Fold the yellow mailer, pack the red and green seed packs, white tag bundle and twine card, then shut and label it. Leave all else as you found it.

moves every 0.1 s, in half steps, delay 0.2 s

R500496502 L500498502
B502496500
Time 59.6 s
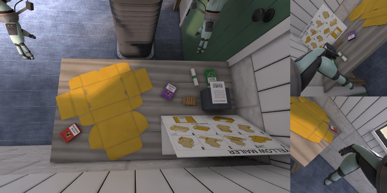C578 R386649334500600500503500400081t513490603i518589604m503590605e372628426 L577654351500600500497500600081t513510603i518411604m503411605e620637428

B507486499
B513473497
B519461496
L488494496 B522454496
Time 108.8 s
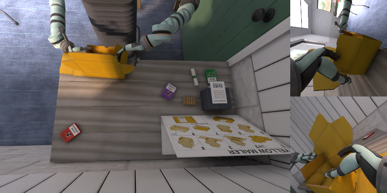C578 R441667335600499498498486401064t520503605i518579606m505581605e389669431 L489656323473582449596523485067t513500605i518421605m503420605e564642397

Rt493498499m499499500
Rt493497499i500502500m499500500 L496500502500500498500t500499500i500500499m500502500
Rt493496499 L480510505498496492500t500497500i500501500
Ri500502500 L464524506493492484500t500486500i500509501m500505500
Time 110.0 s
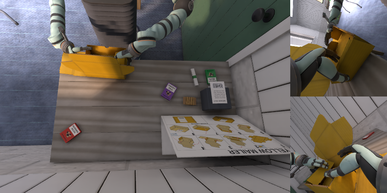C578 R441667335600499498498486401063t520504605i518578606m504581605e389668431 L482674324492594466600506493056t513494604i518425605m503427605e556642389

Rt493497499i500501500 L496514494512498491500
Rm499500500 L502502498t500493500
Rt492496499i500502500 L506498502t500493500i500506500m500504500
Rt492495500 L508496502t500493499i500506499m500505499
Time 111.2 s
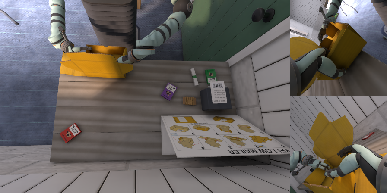C578 R441667335600499498498486401061t520505605i518577606m504580605e389669431 L485678323498597474600500494019t513474603i517442605m503442604e555640386

Rt493496500i500502500 Lt501487496i500508498m500505499
Rt493496500i500502500 L500494502t501487496i500507498m500504499
Lt502486495i500507498m500504499
Rt493497500i500501500 Lt502486495i500507498m500504499
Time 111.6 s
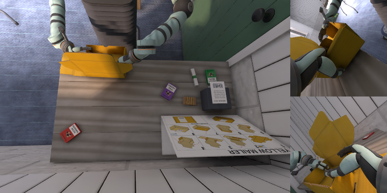C578 R441667335600499498498486401064t520503606i518578606m504580605e389668431 L486677323498597474600500494008t513469602i518449603m503448603e555640386

Rt493498499 Lt502485494i500508498m500504499
Rt493500499i500499500 Lt502484494i499508498m500504499
Rt493504500i500497501m499498501 Lt503483493i499509497m500505499
Ri500497500 Lt503481492i499510497m500506499
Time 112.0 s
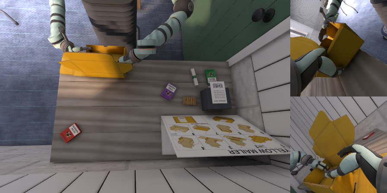C578 R441667335600499498498486401064t520503605i518579606m505580605e389668431 L486677323498597474600500494005t512468602i518451604m503450603e555640386

Rt493499500i500499500m499499501 L496498502498500500500t503479491i500511496m501507498
Rt493497499i500502499m499500500 L498504502486500501500t503478490i500512495m501507497
L498512504472500502500t504476489i499513495m501508497e502532538
Rt493497500 L498512506464500502500t504476488i499514494m500509496e503540548
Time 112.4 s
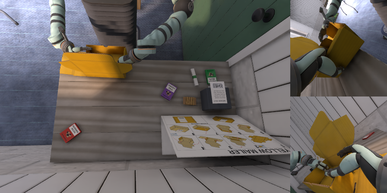C578 R441667335600499498498486401062t520504606i518577606m505580606e389668431 L486678323498595470600500494004t512467603i518451604m504451604e556641387

Rt493496500 L498510506464500502500t504475487i499515494e503538550
Ri500501500m499500500 L496508506464500502500t504474486i500516493m500510495
L496506506464500502500m500510495
L498508504476500499500t503472485
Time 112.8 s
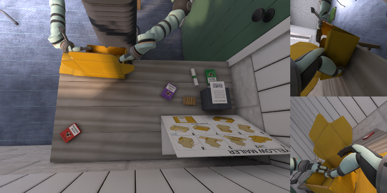C578 R442666335600499498498485401066t519501606i518579605m505580605e389668431 L486680323497584446600500495003t514468603i519452604m504451604e556649398

L500514504488502499500i495515493
Rt494501499i500499500
hold
hold
